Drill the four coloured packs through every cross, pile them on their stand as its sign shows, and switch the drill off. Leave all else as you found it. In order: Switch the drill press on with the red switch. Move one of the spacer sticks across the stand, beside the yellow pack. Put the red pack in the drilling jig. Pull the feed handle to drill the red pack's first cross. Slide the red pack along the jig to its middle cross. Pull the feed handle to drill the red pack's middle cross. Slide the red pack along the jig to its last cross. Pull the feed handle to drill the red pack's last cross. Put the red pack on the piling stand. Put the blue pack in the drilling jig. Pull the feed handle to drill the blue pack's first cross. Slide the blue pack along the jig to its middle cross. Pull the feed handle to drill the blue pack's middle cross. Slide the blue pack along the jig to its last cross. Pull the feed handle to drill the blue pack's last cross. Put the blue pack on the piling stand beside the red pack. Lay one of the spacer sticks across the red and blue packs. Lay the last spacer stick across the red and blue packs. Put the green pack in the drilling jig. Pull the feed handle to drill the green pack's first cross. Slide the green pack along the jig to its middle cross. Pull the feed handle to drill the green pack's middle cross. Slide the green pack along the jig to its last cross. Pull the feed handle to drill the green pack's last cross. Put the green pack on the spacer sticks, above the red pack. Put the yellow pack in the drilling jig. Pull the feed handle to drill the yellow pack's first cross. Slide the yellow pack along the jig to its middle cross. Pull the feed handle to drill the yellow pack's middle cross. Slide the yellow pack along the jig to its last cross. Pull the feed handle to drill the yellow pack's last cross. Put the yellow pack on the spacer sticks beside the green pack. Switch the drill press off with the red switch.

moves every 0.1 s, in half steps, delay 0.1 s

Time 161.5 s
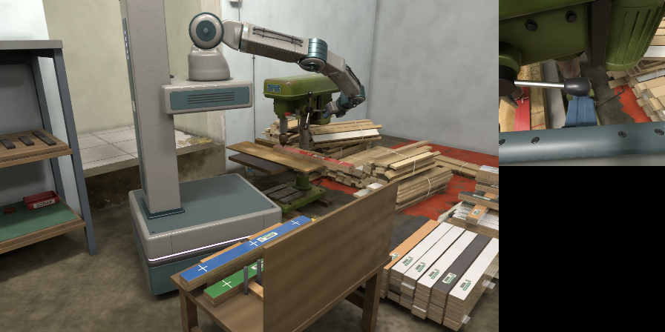C519 R588588685460555573587500549000e555513590

R423562455
R406534448
R396504445
R402476443
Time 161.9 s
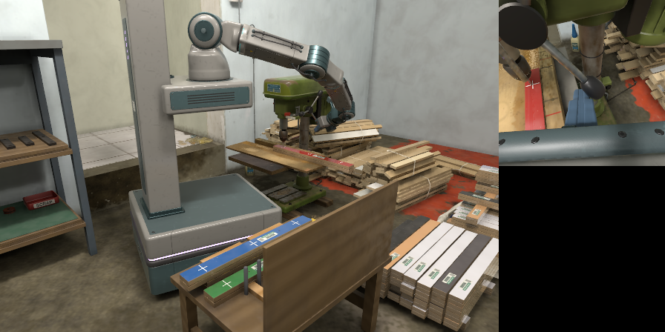C519 R575603676460555573588500548000e554518577

R412456443
R437446453
R460444460
R486444458
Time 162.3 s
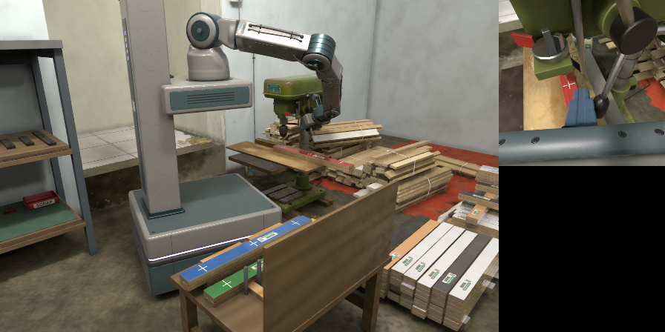C519 R557596665459555573587500548000e554508559

R510448447500502500500
R542472433494510499500
R555504426490516500500
R567532422484524499500
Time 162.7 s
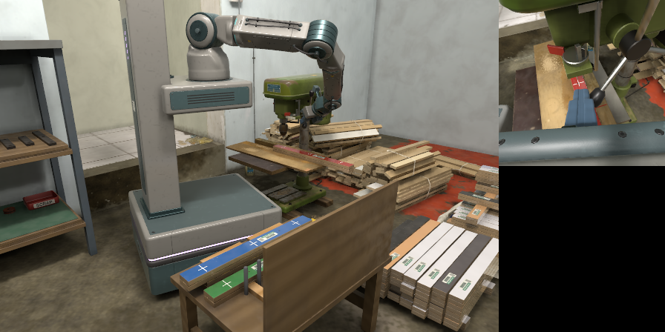C519 R558587654461556573589501546000e553499549

R573548420482528499500
R575552421482530499500
R577554419482530499500
R576556418482530499500
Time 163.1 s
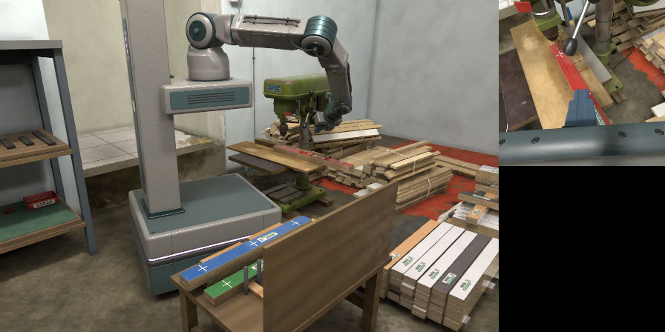C519 R574597636477565572596505526000e550498542

R576554418480530497500
R576554418480530497500
R576554418479530498500
R576554418480530500500
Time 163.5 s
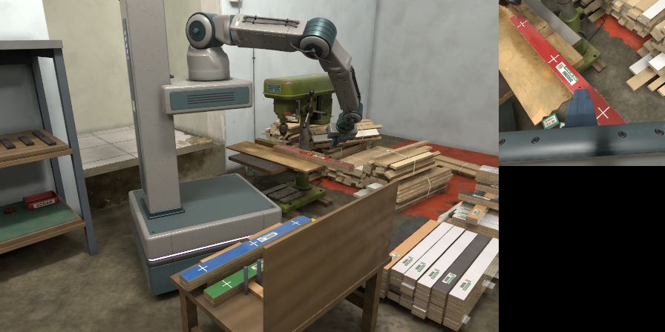C519 R588607621491574567600506507000e550499541

R573554420482530499500
R559558433483526498500
R544558452486520498500
R515556486
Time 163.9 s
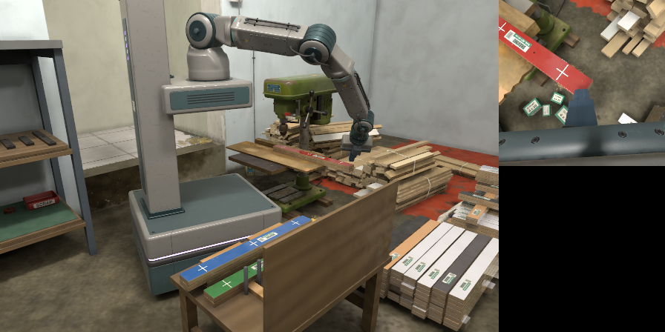C519 R603618605504582557599505486000e550504543

R486550515497504500500
R457532550
R439512569
R430502580
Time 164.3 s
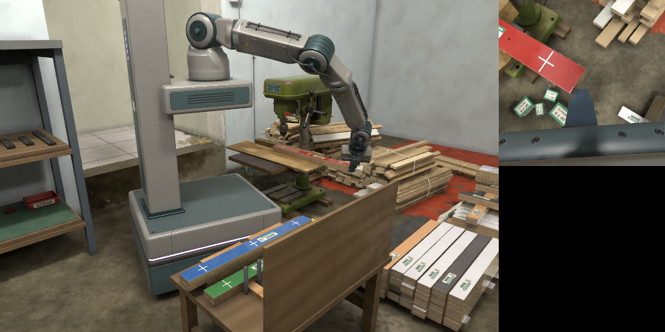C519 R602628607507584554598505480000e550511547

R427500583
R427498583500500500500
R429498579
R434498572
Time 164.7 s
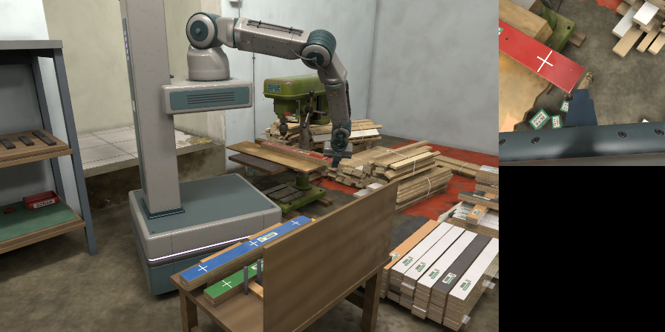C519 R587628623507584554598504480000e553507552

R444500562
R466500538
R486492515
R494460499503494500500
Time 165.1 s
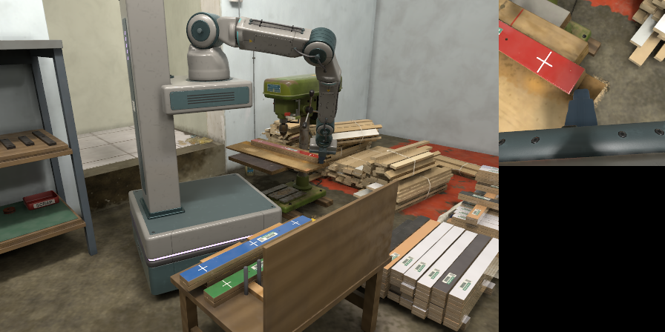C519 R576628636507584554598504480000e555505559

R492422499504488499500
R486398508508480497500
R481390522509472496500
R479390528510468497500
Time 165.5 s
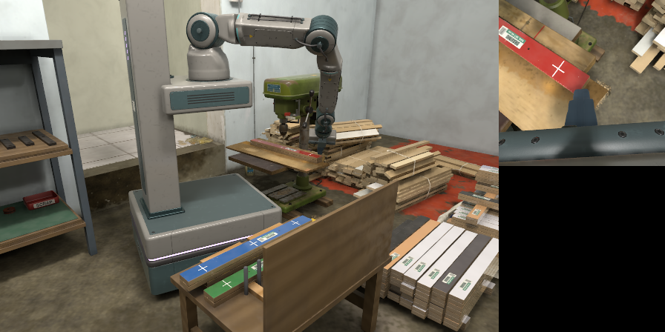C519 R574615636504582557599504488000e555495556

R479390528510466497500
R482400526510470497500
R486418521510474497500
R491452512e495474494
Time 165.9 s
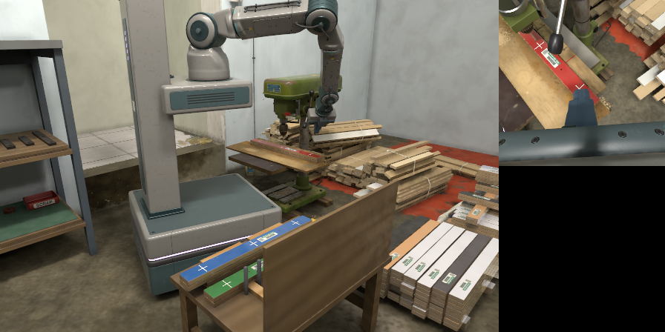C519 R570593642493578562599501511000e553480553

R496482505503494500500
hold
hold
R500500500
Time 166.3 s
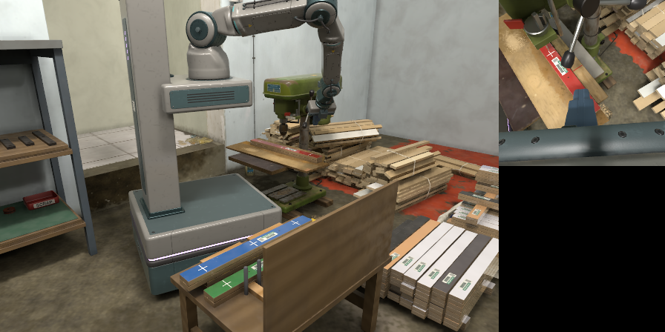C519 R569587643489577563598500518000e553476552

hold
hold
hold
hold
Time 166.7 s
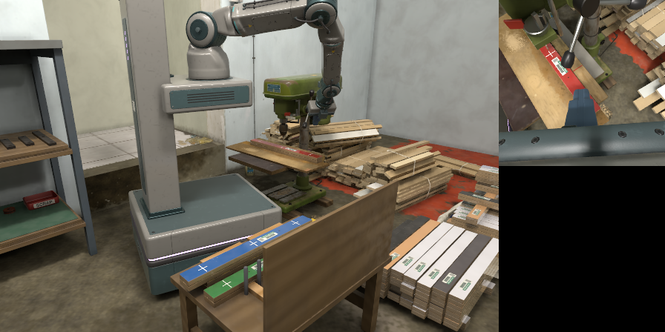C519 R569587643489577563598500518000e553477552

hold
hold
hold
R485498516510488503500
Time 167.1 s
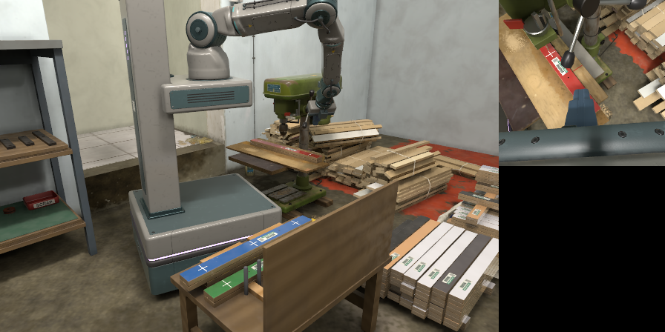C519 R569587643489577563598500518000e553477552

R468498531520476507500
R462498539526470511500
R462496539526470511500
R460498543524472509500
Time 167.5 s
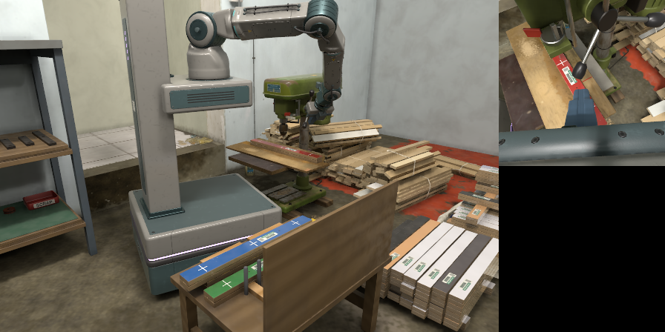C519 R563586649474566570594501533000e553490548

R459506546523474508500
R464524552516482505500
R475540554508490504500
R502554549
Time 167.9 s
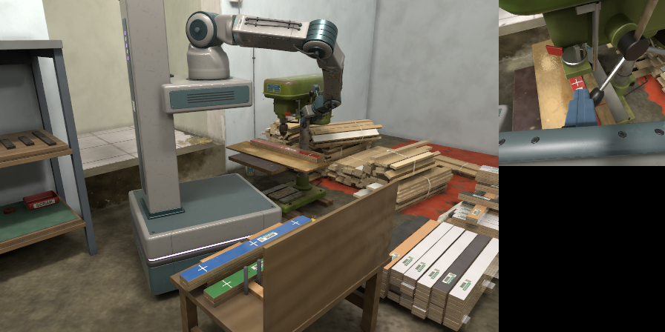C519 R555589659460555573588500548000e553504553

R533560543
R554556545
R562548546
R560530540
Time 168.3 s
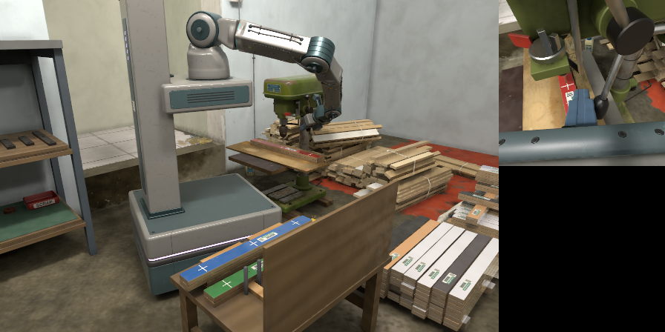C519 R562600669458554573587501549000e554516566

R548518531
R545504526
R548502527
R552496526499504498500
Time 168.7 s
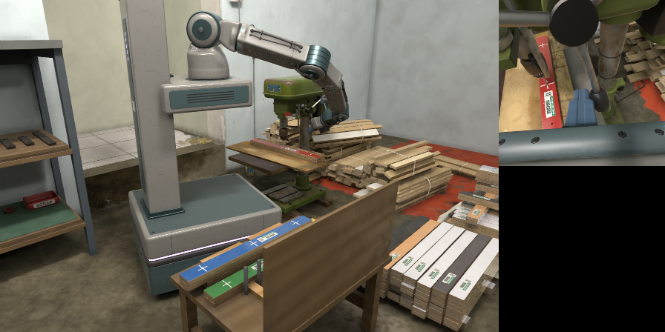C519 R569602674458554573587500550000e554519573

R550490527
R544484529
R544480529
R544476529
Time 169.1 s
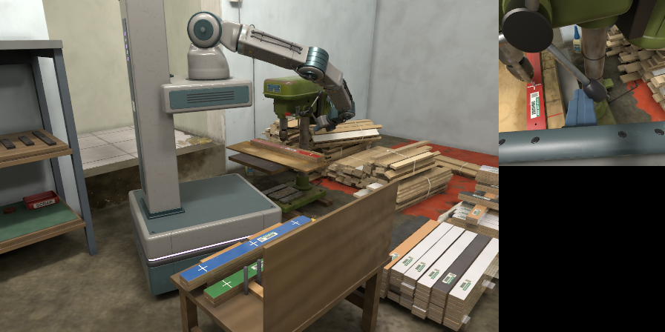C519 R577600678458554573587500550000e554520582

R543472527
R538466527
R532462523
R529462518
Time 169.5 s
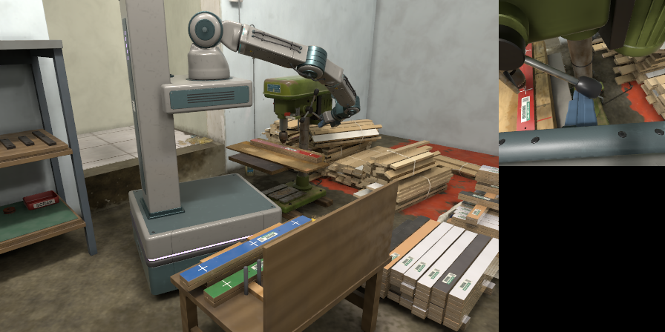C519 R583597682458555573587501550000e554519587

R525464516
R521464514
R518464514
R517462512
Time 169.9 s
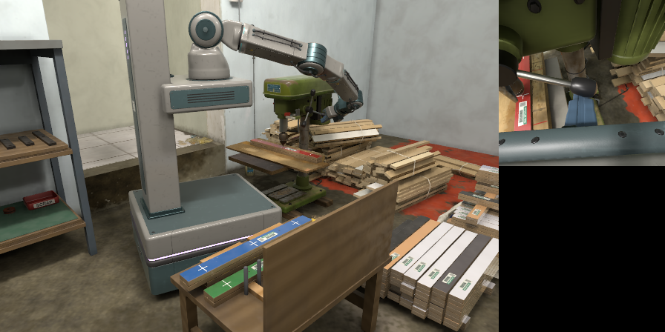C519 R586591684458555572587501550000e554515590

R516462511
R509470508
hold
hold
